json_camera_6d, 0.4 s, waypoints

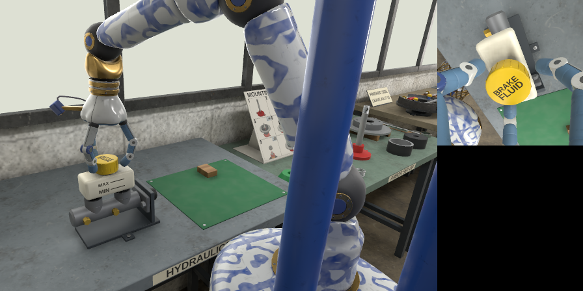R -253 32 738, -11 94 31, 23 -28 93, 66, tips 0 -41 147, 36 21 147, -36 20 147. Camera 1315, 5 -93 -37
{"arm": {"position": [-0.253, 0.032, 0.738], "rotation": [-0.966, -0.173, 0.190, 0.233, -0.283, 0.930], "gripper": 0.066, "thumb": [0.000, -0.041, 0.147], "index": [0.036, 0.021, 0.147], "middle": [-0.036, 0.020, 0.147]}}

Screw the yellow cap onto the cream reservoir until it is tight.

{"arm": {"position": [-0.251, 0.033, 0.736], "rotation": [-0.757, 0.122, -0.642, -0.645, -0.303, 0.702], "gripper": 0.066, "thumb": [0.000, -0.040, 0.147], "index": [0.036, 0.021, 0.147], "middle": [-0.036, 0.020, 0.147]}}
